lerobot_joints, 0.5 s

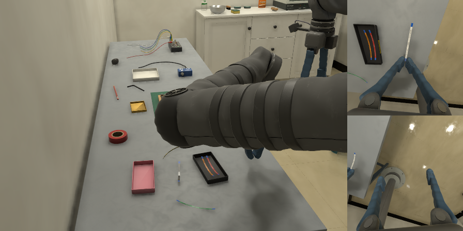R joints 86 33 -81 87 127 -119 75, 584 -168 984, 0 0 -100, 33 -95 0, 124. L joints 69 31 -81 100 -144 112 13, 504 110 853, 0 0 -100, -32 -95 0, 3. Camera -91 629 1353, 81 -38 -44, -44 -90 -3
{"right_j1.pos": 85.9, "right_j2.pos": 33.2, "right_j3.pos": -81.1, "right_j4.pos": 87.5, "right_j5.pos": 126.6, "right_j6.pos": -119.0, "right_j7.pos": 75.0, "right_grip.pos": 100, "left_j1.pos": 69.1, "left_j2.pos": 31.4, "left_j3.pos": -80.5, "left_j4.pos": 100.4, "left_j5.pos": -144.1, "left_j6.pos": 111.7, "left_j7.pos": 12.5, "left_grip.pos": 2}

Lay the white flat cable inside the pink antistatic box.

{"right_j1.pos": 85.9, "right_j2.pos": 33.2, "right_j3.pos": -81.1, "right_j4.pos": 87.4, "right_j5.pos": 126.6, "right_j6.pos": -119.0, "right_j7.pos": 75.0, "right_grip.pos": 100, "left_j1.pos": 74.3, "left_j2.pos": 40.0, "left_j3.pos": -81.2, "left_j4.pos": 99.1, "left_j5.pos": -138.0, "left_j6.pos": 114.3, "left_j7.pos": 1.2, "left_grip.pos": 0}
